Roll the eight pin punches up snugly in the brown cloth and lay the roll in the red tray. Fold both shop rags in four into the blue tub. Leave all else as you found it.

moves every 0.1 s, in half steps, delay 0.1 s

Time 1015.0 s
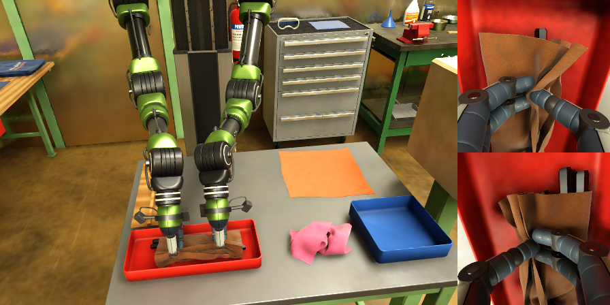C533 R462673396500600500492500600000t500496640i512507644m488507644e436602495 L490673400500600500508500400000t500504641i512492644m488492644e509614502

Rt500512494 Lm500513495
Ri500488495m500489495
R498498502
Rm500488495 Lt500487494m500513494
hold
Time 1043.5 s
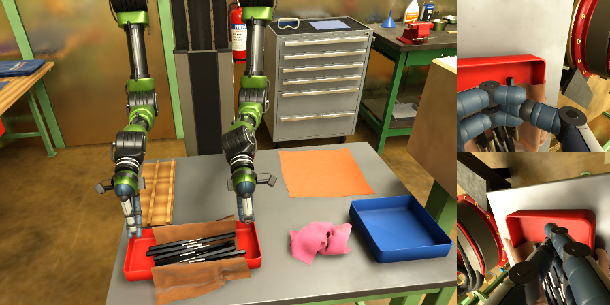C533 R434660401508583445500555583000t500521644i512522657m488521657e419632532 L509660399507583445505444417000t500476624i512485618m488485618e518632530

Rt500506494i500481491m500479490 Lt500525518
Rt500494499i500484474m500485475 Lt500529520
Rt500486499i500488458m500493459 Lt500526519m500498494
Rt500483500i500498458m500498463 Lt500525518
Rt500483504i500503476m500499474 Lt500527520
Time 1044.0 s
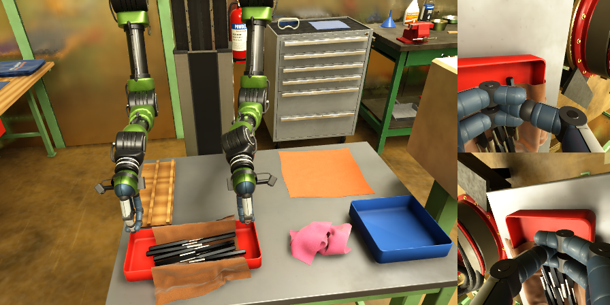C533 R434660401508583445500555583000t500520637i512509630m488510631e419632532 L509660399507583445505444417000t500476623i512485618m488485618e518632530

Rt500483508m500499483 Lt500523519
Rt500482511i500501492m500500488 Lt500527520
Rt500480513i500502493m500500489 Lt500524519
R500500502t500479515m500500490 L500502502t500523518
R502504500504500502500t500476518m500500491 L500506502502500502500t500526519
R504512498506500501500t500477517 L500512502506498501500t500523518
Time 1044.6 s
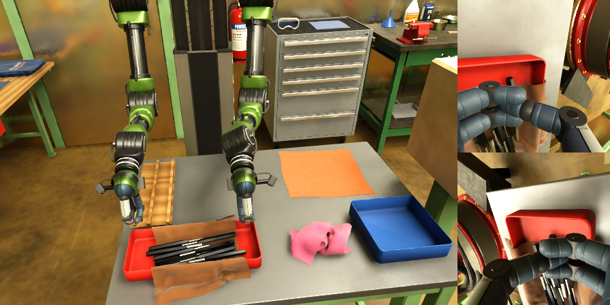C533 R434660401508583445500555583000t500525625i512514618m488515619e419632532 L509660399507583445505444417000t500476623i512485618m488485618e518632530

R505518494508500501500i500502495m500500492 L502518502508498501500t500526519
R505520492508500501500m500501492 L502522502508500501500t500523518
R503518492508500501500t500476517 L500520502508500501500t500526519i500498494
R502512496i500502495m500501492 L500514502t500524518
Rt500475518m500501492 Lt500526519
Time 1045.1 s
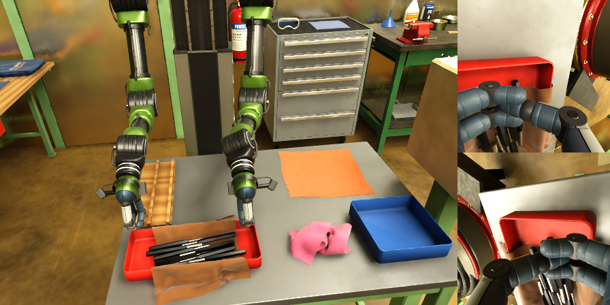C533 R435664399507586449499551586000t500525624i512514618m488515618e419631529 L509664399507586449506448415000t500476623i512485618m488485618e518631528

L500502502502500500500t500524518
R500498502t500474519 Lt500526519i500498495
Rm500501492 Lt500524519
Lt500526520
Rt500473519 Lt500523519m500498494
Ri500503495 Lt500526520
R500498502502502500500 L500498502502500502500t500523519
R500496504514504501500 L501496506514498503500t500526520
